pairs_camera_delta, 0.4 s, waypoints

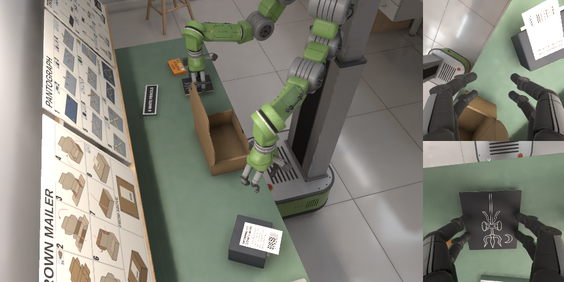R -62 -253 1660, 2 65 76, 20 74 -64, 81, tips 19 -51 147, 18 47 147, -18 47 147, -18 -52 147. L 149 113 1175, 1 65 76, -68 56 -47, 59, tips 18 37 146, 18 -37 146, -18 -37 147, -18 37 147. Base. Camera 1919, -1 -65 -76

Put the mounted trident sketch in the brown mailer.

R: position x=+17 y=-16 z=-81 rotation rx=+0.3 ry=-0.9 rz=-1.3 grip=-15 thumb thumb_x=+0 thumb_y=+23 thumb_z=-2 index index_x=+0 index_y=-37 index_z=-8 middle middle_x=+0 middle_y=-37 middle_z=-8 ring ring_x=+0 ring_y=+41 ring_z=-7 | L: position x=+0 y=+0 z=+0 rotation rx=+0.0 ry=+0.0 rz=+0.0 grip=+1 thumb thumb_x=+0 thumb_y=-1 thumb_z=+0 index index_x=+0 index_y=+0 index_z=+0 middle middle_x=+0 middle_y=+0 middle_z=+0 ring ring_x=+0 ring_y=+0 ring_z=+0 | base forward=+0 left=+0 turn_left=+0.0
